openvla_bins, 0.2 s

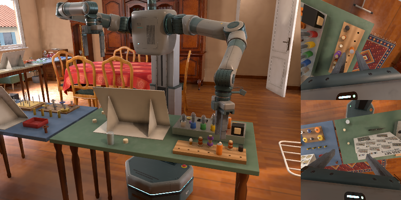R -334 -274 1463, 2 95 30, 81 15 -56, 128. L 314 154 1104, 2 95 30, 18 30 -94, 39. Base. Camera 1394, -2 -96 -29

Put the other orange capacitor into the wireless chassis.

128 128 128 128 128 128 255 128 135 130 128 127 128 79 128 128 128
